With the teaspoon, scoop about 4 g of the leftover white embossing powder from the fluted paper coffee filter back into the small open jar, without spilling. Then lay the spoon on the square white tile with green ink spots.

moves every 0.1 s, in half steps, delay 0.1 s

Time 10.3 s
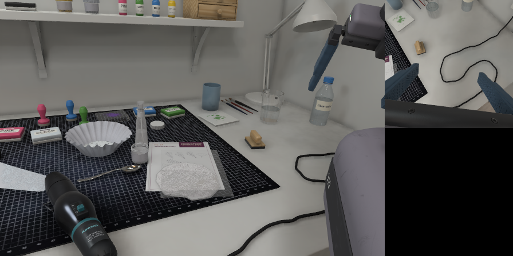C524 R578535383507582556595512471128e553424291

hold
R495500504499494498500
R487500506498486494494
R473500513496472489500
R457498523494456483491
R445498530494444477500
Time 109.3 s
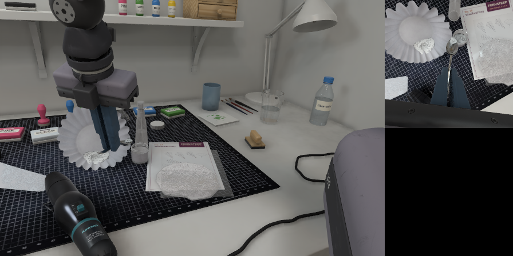C524 R460567377500596529595509469006e508450322

R510486524465526535500
R507482521461520541500
R508480523461520545500
R507480525462524545500
R505482526465530539500
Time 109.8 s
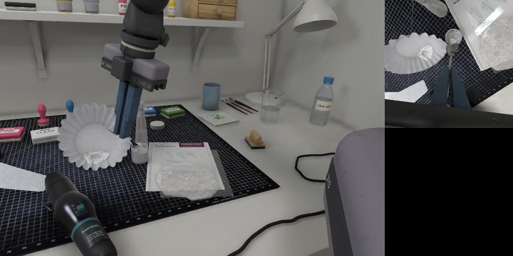C524 R464563384470595499578524442006e521451335

R505484526464536538500
R507488527464538536500
R510488530465538533500
R510488530467538533500
R510488528470534529500
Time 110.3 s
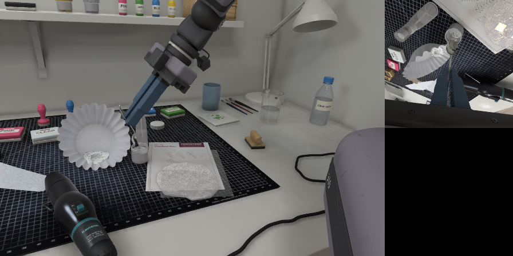C524 R466559392437576485545520413006e532458346

R507490521478524522500
R505494513486516513500
R502498506494508506500
hold
R500500500
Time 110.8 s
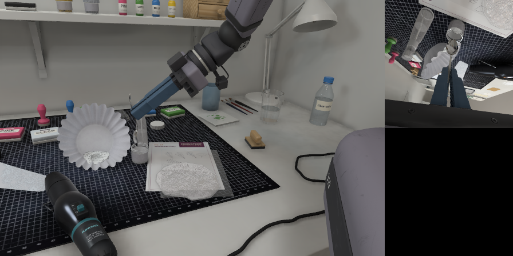C524 R467557396424564486527512405006e536462349

hold
R499500498501498497500
R497502492509490490500
R494504483518480483500
R490508470529466473500
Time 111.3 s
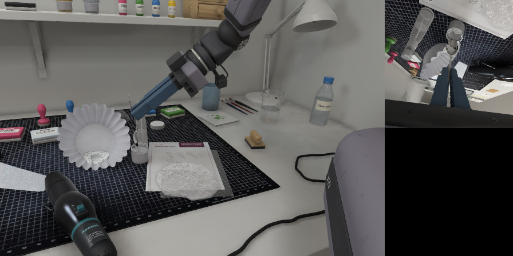C524 R467558395428568486533515407006e534460348

R487510462540454463500
R486510460544450455500
R487510462543450453500
R488512460541454448500
R486514460539458447500
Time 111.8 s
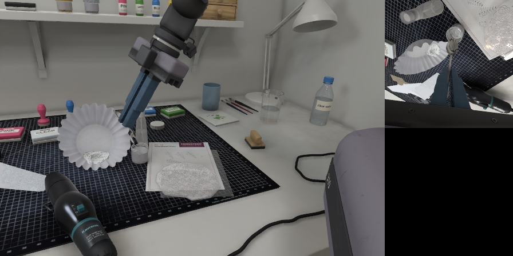C524 R464560385464593493575524439006e520451334

R481512464537456454500
R479510469529452462500
R476510472520448472500
R471510483513444483500
R461512505513444489500
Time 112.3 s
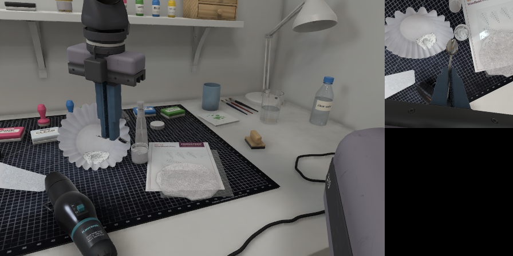C524 R457563375498599513599504484006e507452324

R454514526513450495500
R451516542515460499500
R455518549513468502500
R470518542510482503500
R483516531505494502500
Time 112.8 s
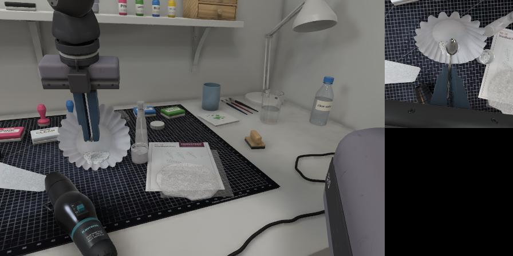C524 R445568384494597523597500524006e501461327

R491514522
R494514519500500500500
R497516516
R496514514
R498510511
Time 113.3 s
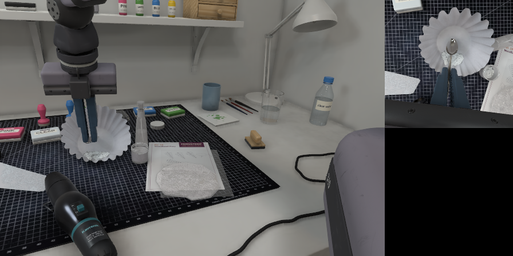C524 R443572390494597524597500525006e500467330

R498508507
hold
hold
hold
hold
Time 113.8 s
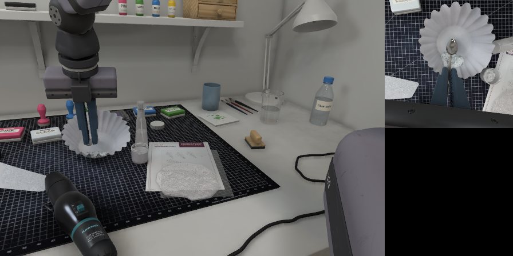C524 R443573391494597524597500525006e499469330

hold
hold
hold
hold
hold
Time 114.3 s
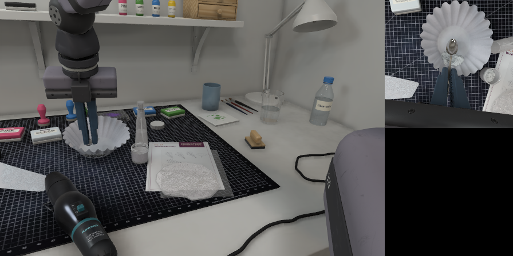C524 R443573391494597524597500525006e499469330

hold
hold
hold
hold
hold
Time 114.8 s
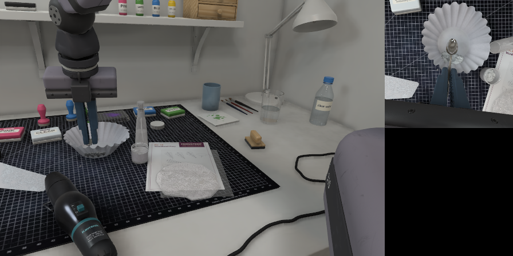C524 R443573391494597524597500525006e499469330

R501492496
R505480490
R511464482
R521454474502502499500
R542452475509508501500
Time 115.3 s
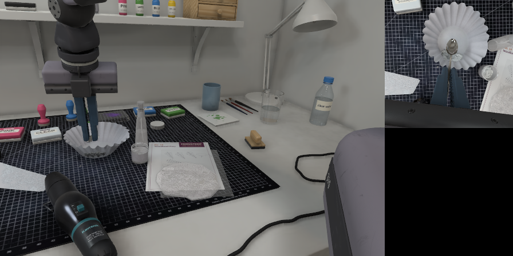C524 R444568388493597525597500524006e502461327

R568456481513514502500
R592468492518520502500
R606480506522526501500
R610490524519526500500
R607496542516526499500
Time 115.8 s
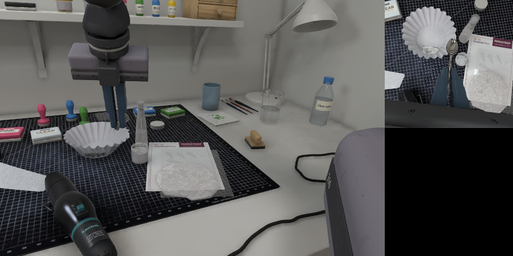C524 R467558387496591541600501508006e514443320

R604500555516528499500
R599502566514528497500
R588508573514522497500
R578512579514516497500
R561518587512510498500
